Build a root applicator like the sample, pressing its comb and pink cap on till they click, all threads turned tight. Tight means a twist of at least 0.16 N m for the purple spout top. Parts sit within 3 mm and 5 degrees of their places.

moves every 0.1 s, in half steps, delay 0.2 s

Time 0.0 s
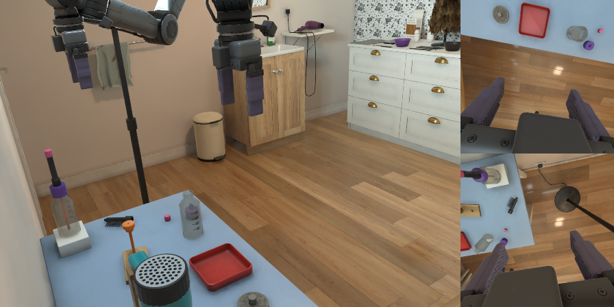C522 R401550500500600500450500587094e442526574 L499556440500600500450500587094e563450435

hold
B500504503
B500514512
B501527523
B501540533
B501550542
B500556548
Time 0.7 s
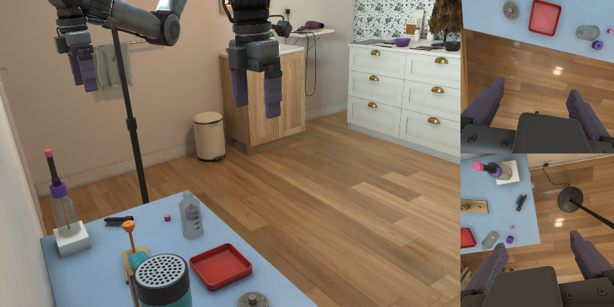C522 R408550488500600500446500584094e445526566 L509556432500600500446500584094e570450432

B500560551
B500561551
B500559550
B500553545
B500544537
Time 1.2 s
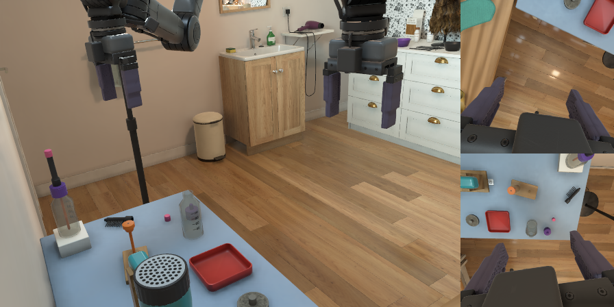C522 R443550442500600500431500573094e463526528 L553556407500600500431500573094e611450418

B500532528
B500520517
B500507507
hold
hold
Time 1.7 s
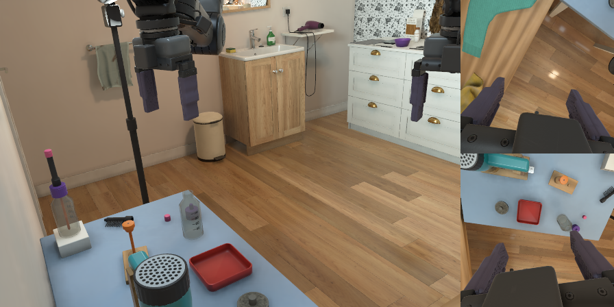C522 R468550419500600500424500565094e481526504 L581556396500600500424500565094e641450413

hold
hold
hold
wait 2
L500504498502500502500
L499508496501500504500
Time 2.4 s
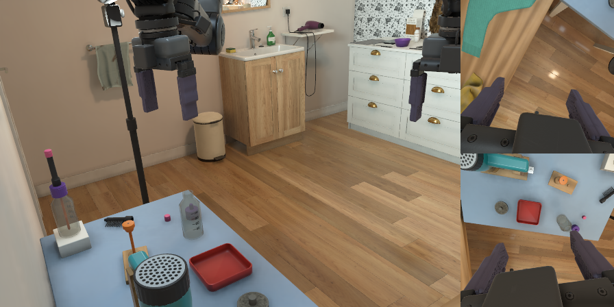C522 R467550420500600500424500565094e481526504 L580556397500600500424500565094e641450414

L499514494503502507500
L499520492505502509500
L497528490506502513500
L493536491508504517500e524552518
L491542491507506519500e522562517
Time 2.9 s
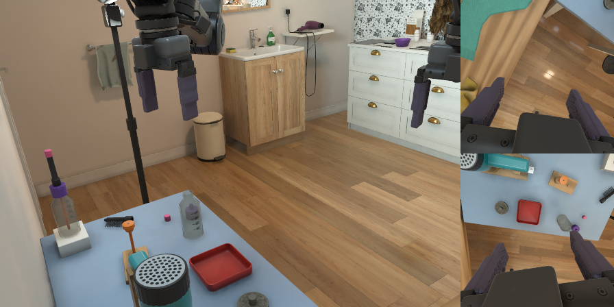C522 R467550420500600500424500565094e481526504 L580560395494600503425493566094e644454415

L487550492507506521500
L482558495507508523500e515578522
L474564500506512527500
L463570505506514529500
L456578512504514531500
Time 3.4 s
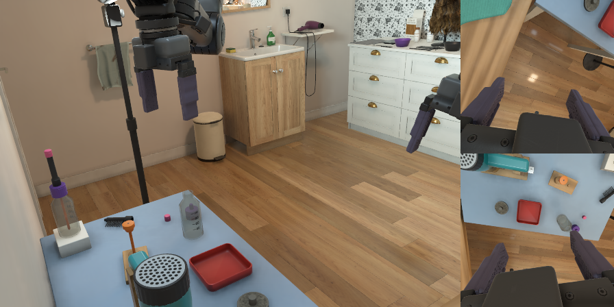C522 R467550420500600500424500565094e481526504 L576574393475596511433474569094e650472420

L441582520501518533500
L429584528499520534500
L416584536497522536500
L404582547493524535500
L391574555491526535500
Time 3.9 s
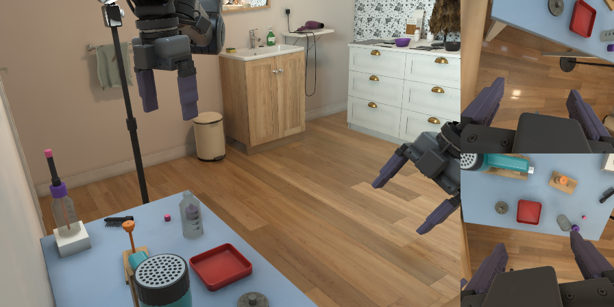C522 R467550420500600500424500565094e481526504 L561596398449584521457454578094e645499427

L380568560489528535500
L374560565485528534500
L370548572483528534500
L370538576481530532500
L372528575482530530500
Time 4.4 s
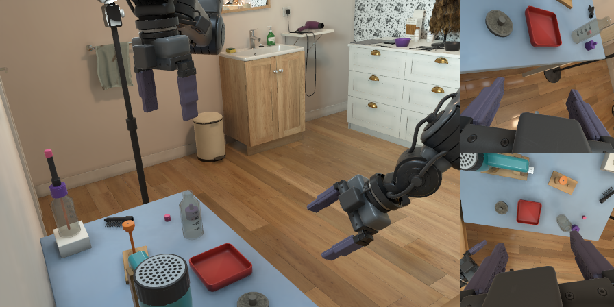C522 R467550420500600500424500565094e481526504 L529615415430566529495455589094e626523433

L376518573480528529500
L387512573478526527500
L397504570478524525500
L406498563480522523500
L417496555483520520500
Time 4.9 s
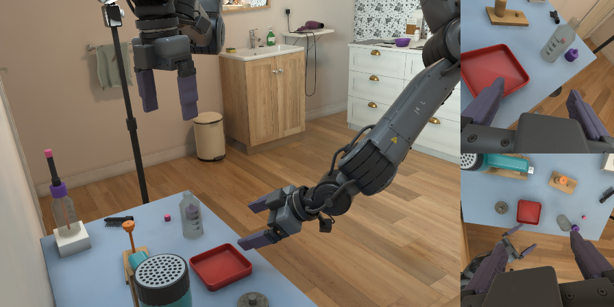C522 R467550420500600500424500565094e481526504 L495621436423551538530476592094e601535437

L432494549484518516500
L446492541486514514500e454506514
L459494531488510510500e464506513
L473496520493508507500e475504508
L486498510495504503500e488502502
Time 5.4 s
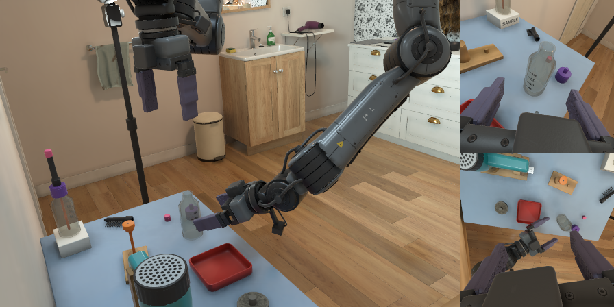C522 R467550420500600500424500565094e481526504 L475619449422544544548496588094e583538440

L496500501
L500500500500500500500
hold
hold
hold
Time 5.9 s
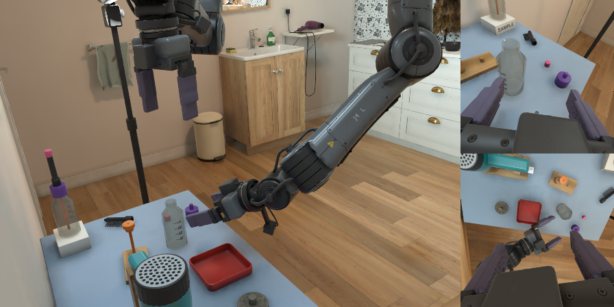C522 R467550420500600500424500565094e481526504 L472619451422544545550500586094e580538441

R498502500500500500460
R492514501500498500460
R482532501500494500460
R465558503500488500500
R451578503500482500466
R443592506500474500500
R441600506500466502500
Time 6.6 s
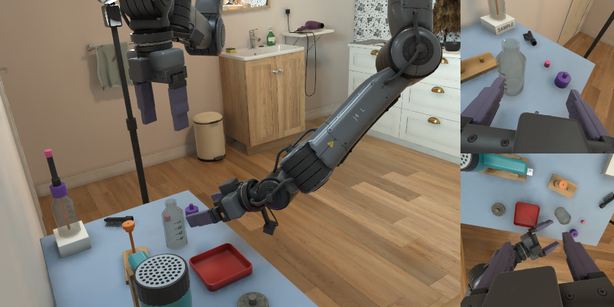C522 R463558420500600500421500561066e480527505 L472619451422544545550500586094e580538441

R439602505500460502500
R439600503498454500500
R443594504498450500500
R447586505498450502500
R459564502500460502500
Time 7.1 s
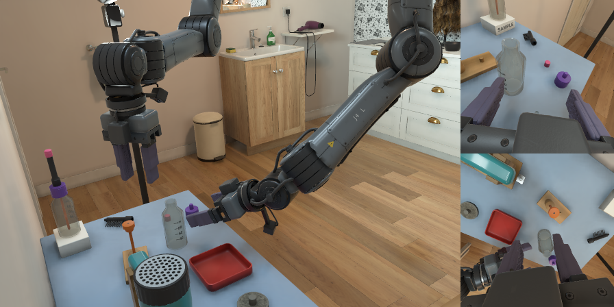C522 R447584421500600500405500531046e477527507 L472619451422544545550500586094e580538441

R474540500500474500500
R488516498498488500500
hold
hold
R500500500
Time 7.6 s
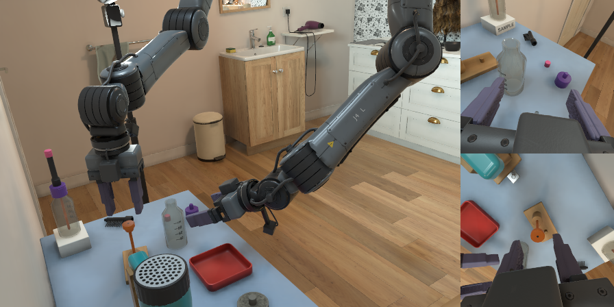C522 R438600422500600500400500501046e470522504 L472619451422544545550500586094e580538441

R500502500500500500496 L498498500500500500484
R500506500 L496500497500496500500
R500510500 L491500495500488500500
R500518502502500500500 L483500492500478500500
R500526502 L477502489500472500500
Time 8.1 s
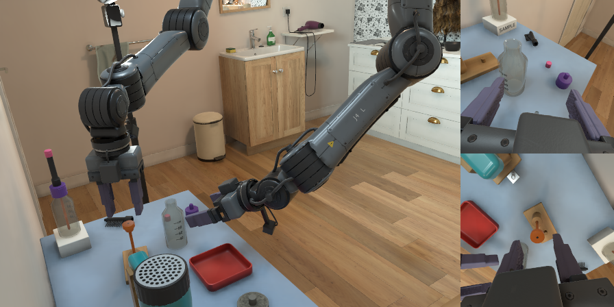C522 R438600422500600500400500501043e470522504 L472619451421544543548500588094e580538441

R502530502 L474502484500466500500
R502528500 L472500482500464502494
R500520500 L472504486500470500500
R498512500 L467508489500476500500
L464512497
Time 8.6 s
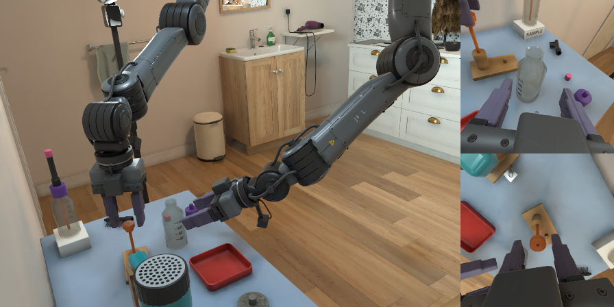C522 R438608423500600501400500501042e469519500 L465619447412543520522500598072e584543451

L463516503500494500500
L463516503
R500500500 L467516505
L475512503
R502500500500498500478 L484508502498500500470
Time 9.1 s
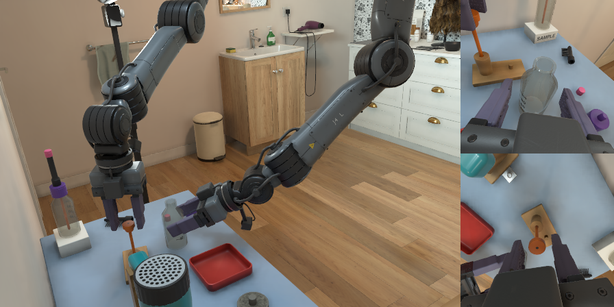C522 R438608422500600501400500501042e468517499 L455623447411543512513500599072e574543456

hold
hold
hold
hold
hold
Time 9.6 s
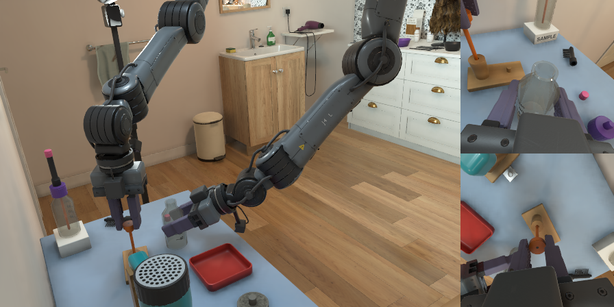C522 R438609423500600501400500500023e468518500 L453624447411543511513500599051e568542456

R498498500
R498488498500500500496 L500500500500500500491
R500472498
R502450500
R502432502500502500500
R501426504500508500500
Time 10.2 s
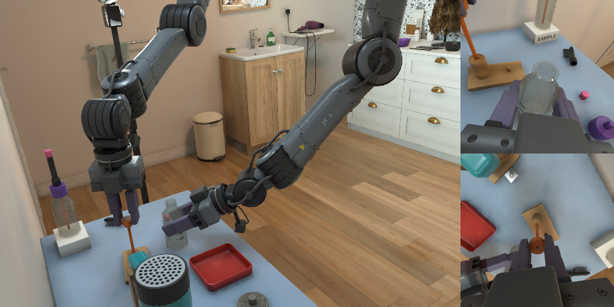C522 R438604422500600501400500500023e469519501 L453624447411543511513500599050e568542456

R507430511500516500500
R517446525500532498500
R527464536502548498500
R537474550502560500500
R546478559500564500500
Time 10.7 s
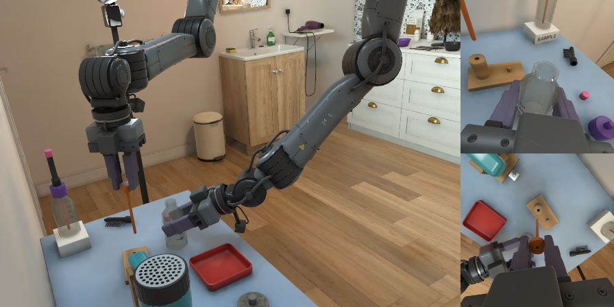C522 R441587426500600500402500518023e474528509 L452624447411543511513500599050e568542456

R553480570500560500500
R553478570500554500500
R542482557500538500500
R529488538502522498500e515516535
R514494518502510498500
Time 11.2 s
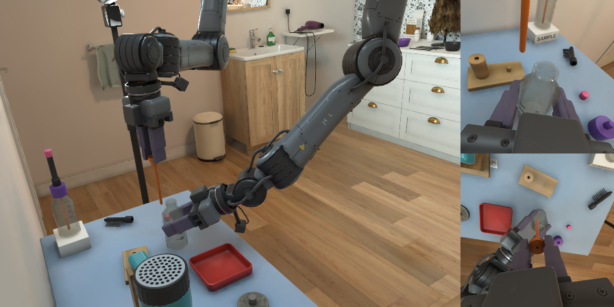C522 R453580443499600499425500566023e481540526 L453624447411543511513500599049e568542456

R503498505
hold
hold
hold
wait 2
R498500502
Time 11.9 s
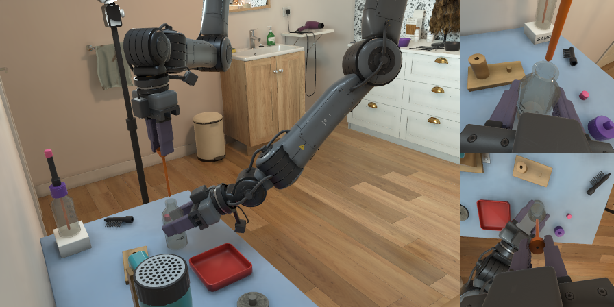C522 R456579447500600500429500571023e483542531 L453624447411543511513500599049e568542456

hold
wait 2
R502506500
R502512502498500500500
R502526502
R502540502
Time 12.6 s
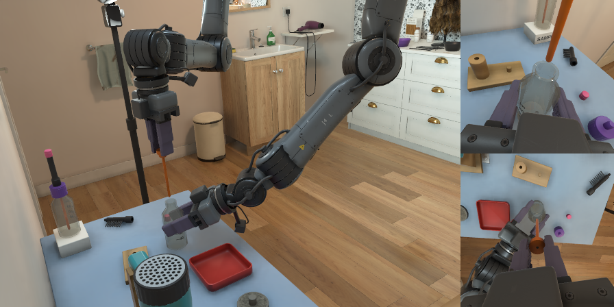C522 R456580447500600500429500571023e484542531 L453624447411543511513500599049e568542456

R500554500
R500566500
R500572500498500502500
R500572500
R500560500
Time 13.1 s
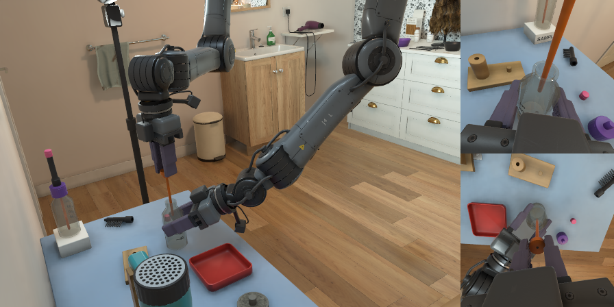C522 R456594447500600500429501571023e485543533 L453624447411543511513500599049e568542456

R500546500500500500500
R500532500
R500524500
R500516498
R500510498500500500517
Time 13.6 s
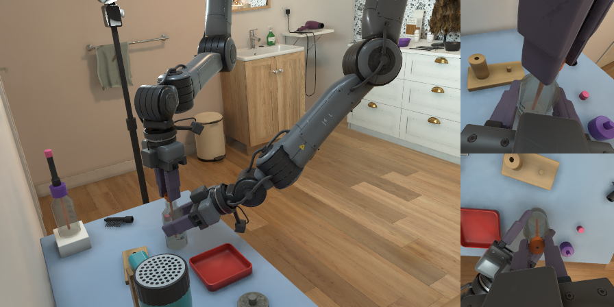C522 R456607447500600499429500571023e486543533 L453624447411543511513500599049e568542456

hold
hold
hold
hold
hold
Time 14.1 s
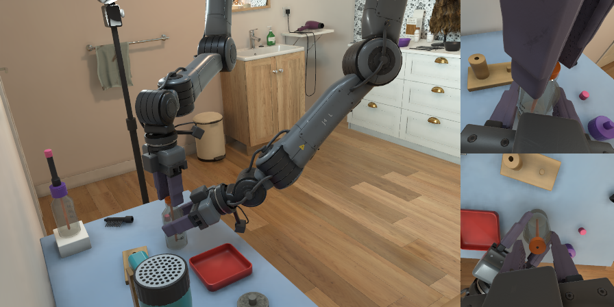C522 R456609447500600499429500571040e486543532 L453624447411543511513500599049e568542456

R500498500
R500488500
R499478504500498500500
R503466521500490500500
R510462542500478500516
R518476575500460500500
R522496600502446500500
